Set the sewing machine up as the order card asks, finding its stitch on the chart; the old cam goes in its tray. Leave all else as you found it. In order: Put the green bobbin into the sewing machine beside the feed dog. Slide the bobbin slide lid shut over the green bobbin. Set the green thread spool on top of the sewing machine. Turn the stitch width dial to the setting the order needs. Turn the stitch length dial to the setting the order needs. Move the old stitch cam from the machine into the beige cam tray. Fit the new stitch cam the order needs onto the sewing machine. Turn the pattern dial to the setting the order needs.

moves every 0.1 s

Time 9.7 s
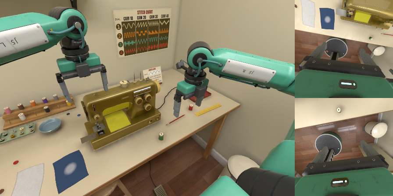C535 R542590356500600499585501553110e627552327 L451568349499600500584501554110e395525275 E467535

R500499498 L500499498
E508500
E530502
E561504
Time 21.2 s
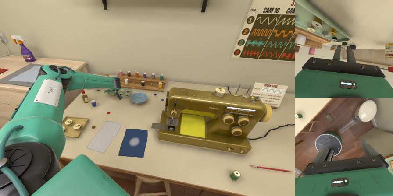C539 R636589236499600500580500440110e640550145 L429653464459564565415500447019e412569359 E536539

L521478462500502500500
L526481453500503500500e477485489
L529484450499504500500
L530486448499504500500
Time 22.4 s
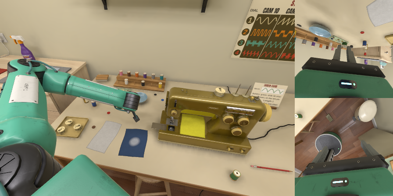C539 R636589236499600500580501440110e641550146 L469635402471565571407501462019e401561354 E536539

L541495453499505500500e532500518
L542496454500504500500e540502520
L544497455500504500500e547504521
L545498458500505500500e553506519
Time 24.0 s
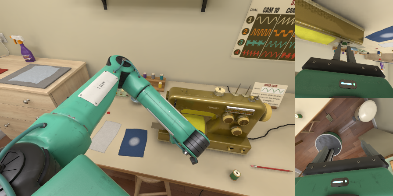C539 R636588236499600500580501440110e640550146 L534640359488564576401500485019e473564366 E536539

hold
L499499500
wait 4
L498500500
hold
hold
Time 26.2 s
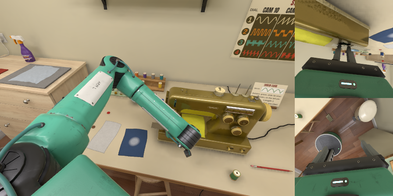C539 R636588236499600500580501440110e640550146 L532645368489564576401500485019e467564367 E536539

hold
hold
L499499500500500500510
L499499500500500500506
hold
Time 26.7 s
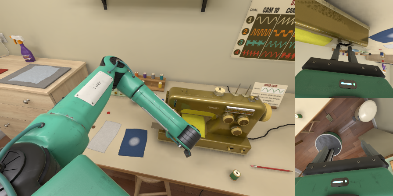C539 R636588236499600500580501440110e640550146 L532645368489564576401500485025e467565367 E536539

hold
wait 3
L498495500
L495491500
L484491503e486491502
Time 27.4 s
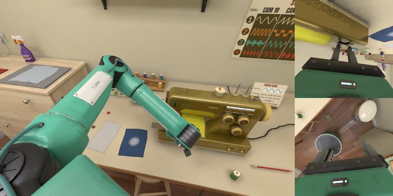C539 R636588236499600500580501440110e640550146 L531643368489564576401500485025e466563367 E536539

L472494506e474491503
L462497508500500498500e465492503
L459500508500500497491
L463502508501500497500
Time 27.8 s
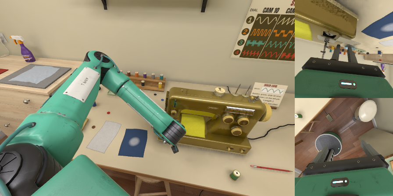C539 R636589236499600500580501440110e640550146 L519642371490564576401502485025e451560368 E536539

L468504506501499497500
L479507504500499497500
L489509502500500498500
L496508500
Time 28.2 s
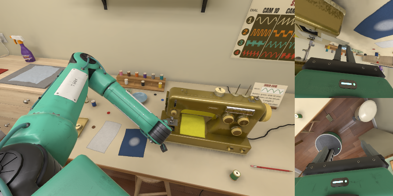C539 R636589236499600500580501440110e640550146 L508645374493564576401506485016e440562368 E536539

L499506500
hold
hold
hold
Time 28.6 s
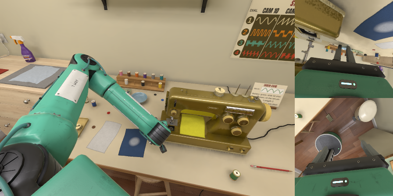C539 R636589237499600500580501440110e640550146 L508646374493564577401507485016e440563368 E536539

L502503499
L507503498
L513503497e517500502
L518503496
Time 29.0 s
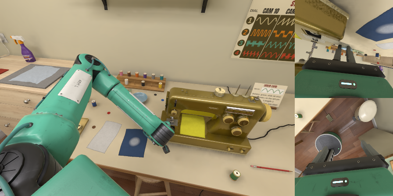C539 R636589237499600500580501440110e641550146 L512646373493564577401507485016e444563368 E536539

L519503495
L517503495
L513503496
L509503498
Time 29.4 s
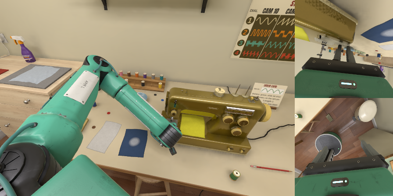C539 R636589237499600500580501440110e640550146 L518646372492563577401507485016e451564369 E536539

L506503498
L506503498
L506504498
L505504498
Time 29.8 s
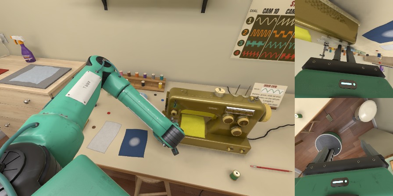C539 R636589237499600500580501440110e640550146 L520646372492563577401506484017e454565369 E536539

hold
hold
hold
L503500498
L502496497
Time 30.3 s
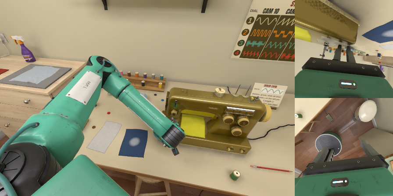C539 R636589237499600500580501440110e641550146 L520646371491563577401505484017e454565368 E536539

L501487492e500491500
L500479485498502501532
L505479477496507506500
L515483471492513512500
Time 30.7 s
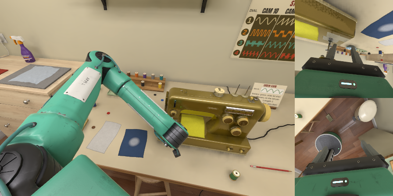C539 R636589236499600500580501440110e640551146 L522639364493567574400499492048e455560368 E536539

L527490471488519518500
L537496472486524522500e540483495
L541500473485528523500e540482494
L541500472484530522500e539486491
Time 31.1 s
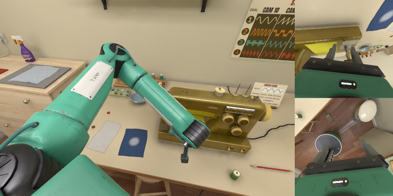C539 R636589236499600500580501440110e640550146 L538636351495579561410469532048e470553366 E536539

L541501472484532521500e534490492
L540503473484533519500e532494491
L541505474485534517500e532499490
L541506474485535515500e531502489
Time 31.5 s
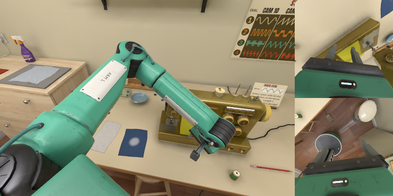C539 R636589236499600500580501440110e640550146 L554638341496589546442460571048e485550362 E536539

L541507473485536514500
L541507473485536512500
L540508474486536509500
L540509474486538507500
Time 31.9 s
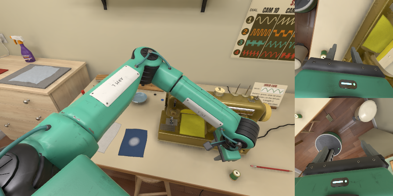C539 R636589236499600500580501440110e640550146 L574642328498597524503476597048e498553357 E536539

L540511474486538506500
L539511475487537504500
L534510477488534502500
L528509481490529501500
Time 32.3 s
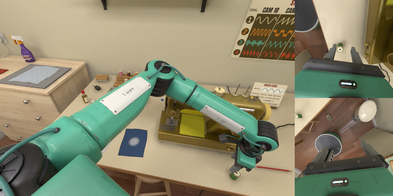C539 R636589236499600500580501440110e640550146 L591647317500600505553496584048e508561351 E536539

L519507487493520500500
L511504492496512500500
hold
L500499499500502499500
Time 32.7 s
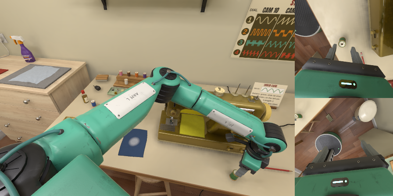C539 R636589236499600500580501440110e640550146 L595649315499600500566500575048e512566348 E536539

L499499500500500499500
hold
L498500500
L497503499
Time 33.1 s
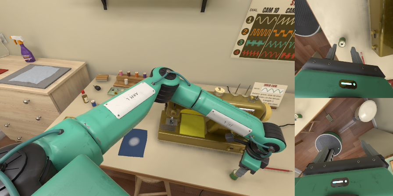C539 R636589236499600500580501440110e640550146 L595649315500600500566500575048e512566348 E536539

L496507498
L495513498
L495518498
L496520498
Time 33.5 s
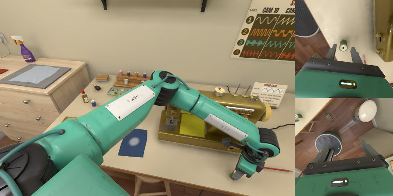C539 R636589236499600500580501440110e640550146 L594656314500600500566500575048e512569348 E536539

L498519499
L499513499
L499507500
L499503500
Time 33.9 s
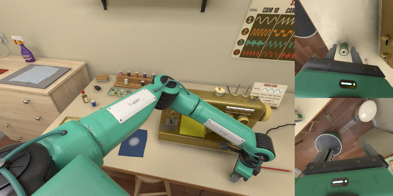C539 R636589236499600500580501440110e640550146 L594661314500600500566500575048e513573347 E536539

hold
hold
L499498500500500500467
hold
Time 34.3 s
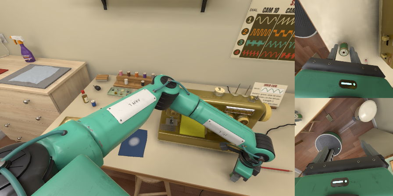C539 R636589236499600500580501440110e640550146 L594661314500600500566500575030e513573347 E536539

hold
hold
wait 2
L498493500
L498485500
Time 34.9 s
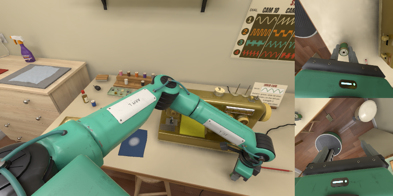C539 R636589236499600500580501440110e640550146 L594660313500600500566500575029e512572347 E536539

L499472503e499482503
L499461506
L499453512
L499450518
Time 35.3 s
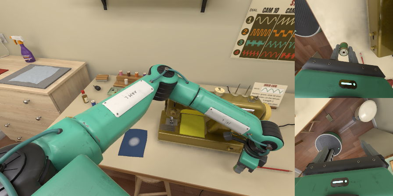C539 R636589236499600500580501440110e640550146 L594645317500600500566500575029e510563350 E536539

L500447523
L500446524
L500445524
L500444523
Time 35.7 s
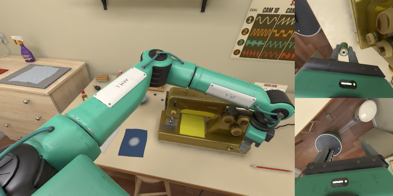C539 R636589236499600500580501440110e640550146 L594622327500600500566500575029e505551352 E536539

L499445524
L499445524
L500446525
L501447526
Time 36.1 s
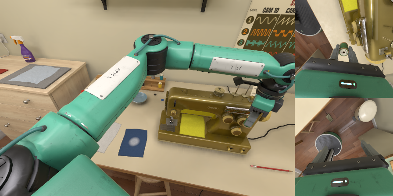C539 R636589236499600500580501440110e640550146 L595598338500600500566500575029e502540353 E536539

L501450529
L500452532
L501457537
L502464542500501499500
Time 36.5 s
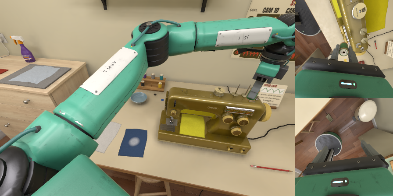C539 R636589236499600500580501440110e640550146 L596579350500600500566500575029e503532350 E536539

L503477543
L503489543
L502501534
L501508523
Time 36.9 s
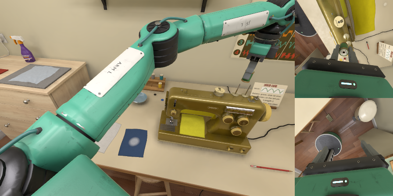C539 R636589236499600500580501440110e640550146 L598571368500600499566501575029e508532346 E536539

L500509512
L498507504
L498503500
hold
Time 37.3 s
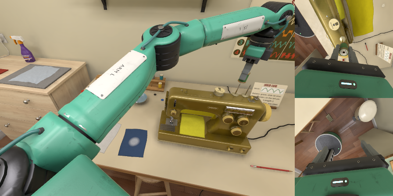C539 R636589236499600500580501440110e640550146 L598575373500600500566500575029e509534346 E536539

hold
hold
hold
L497500499
L496500498
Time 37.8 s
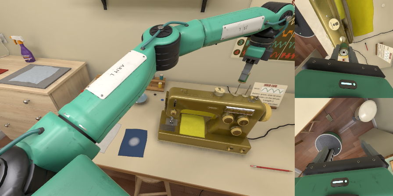C539 R636589236499600500580501440110e640550146 L598575373500600500566500575029e509534346 E536539

L496500497
L496501497
L496502498
L497503499
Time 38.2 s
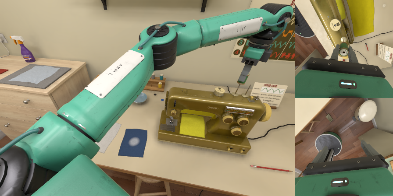C539 R636589236499600500580501440110e640550146 L597576372500600500566500575029e507534347 E536539

L498504499
L499504499
L498503499
L498503499
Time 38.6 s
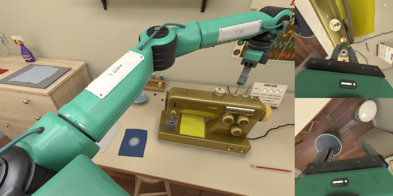C539 R636589236499600500580501440110e640550146 L597578372500600500566500575029e507535348 E536539

L498502500
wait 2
L498499499
hold
L498501500
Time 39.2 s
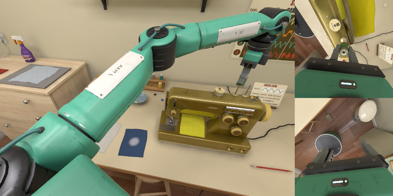C539 R636589236499600500580501440110e640550146 L597579372500600500566500575029e507536348 E536539

L498505500
L498512499
L498518499
L498520500
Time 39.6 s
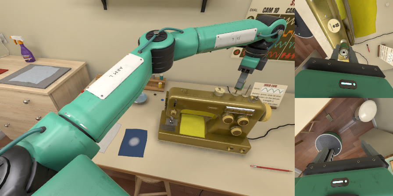C539 R636589236499600500580501440110e640550146 L597584372500600500566500575029e506538349 E536539

L498519500e502507501
L499514500
L499507499
L498503499
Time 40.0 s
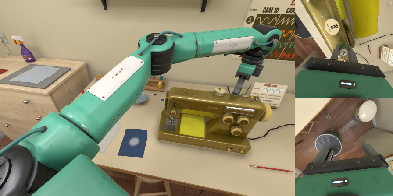C539 R636589236499600500580501440110e640550146 L597590372500600500566500575029e506540350 E536539

hold
L498500500500500500510
L498500500500500500509
hold
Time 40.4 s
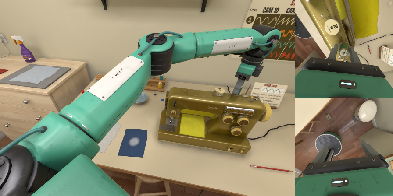C539 R636589236499600500580501440110e640550146 L597591372500600500566500575039e506540350 E536539

hold
hold
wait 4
R496503506501505502460 L498493499
R492507515502512505460 L498484499
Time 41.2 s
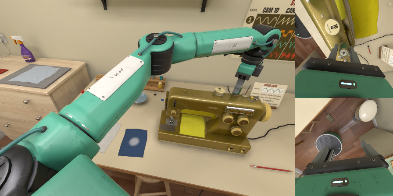C539 R635589237498600500578502438109e640550146 L597590372500600500566500575038e506540350 E536539

R487514528504522509460 L499471500
R482520539506531513463 L499461500
R479523545507535517500 L498459499
R477523548508536520500 L498461499
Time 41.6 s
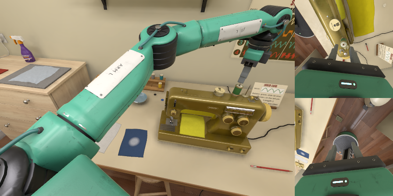C539 R629597253482598512545519413050e643545154 L597575372500600500566500575038e507533347 E536539

R476521548508535523500 L498469499
R475519548508535524500 L498479499
R476518548508534525500e508510518 L498489500
R477517548508533527500e508513518
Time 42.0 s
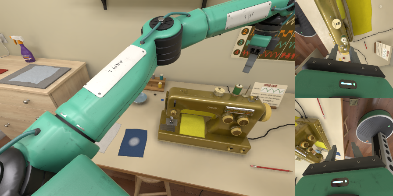C539 R619607274462585537487534407050e647547163 L597565372500600500566500575038e509529344 E536539

R479515547507533528500 L498500499
R480514546507533528500
R481513546507532528500
R483513546507531529500
